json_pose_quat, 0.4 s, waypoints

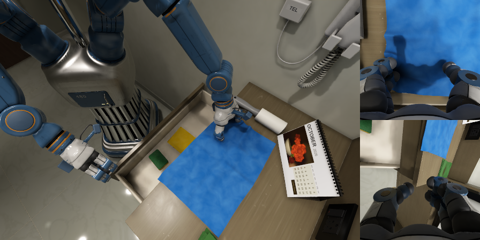R 572 208 950, 40 61 -68, 37 57 73, 20, tips 0 -22 116, 15 21 117, -15 20 117. L 423 604 871, 28 27 -92, 76 -65 4, 80, tips 0 52 116, 15 -50 118, -15 -51 117. Camera 682 422 1420, -48 1 -88, 6 100 -2
{"right": {"position": [0.572, 0.208, 0.950], "rotation": [0.114, 0.261, 0.879, 0.383], "gripper": 0.020, "thumb": [0.000, -0.022, 0.116], "index": [0.015, 0.021, 0.117], "middle": [-0.015, 0.020, 0.117]}, "left": {"position": [0.423, 0.604, 0.871], "rotation": [0.063, -0.888, -0.416, -0.187], "gripper": 0.080, "thumb": [0.000, 0.052, 0.116], "index": [0.015, -0.050, 0.118], "middle": [-0.015, -0.051, 0.117]}}

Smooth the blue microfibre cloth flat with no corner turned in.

{"right": {"position": [0.573, 0.208, 0.950], "thumb": [0.000, -0.023, 0.116]}, "left": {"position": [0.421, 0.607, 0.889], "rotation": [0.059, -0.888, -0.416, -0.189], "middle": [-0.016, -0.051, 0.118]}}
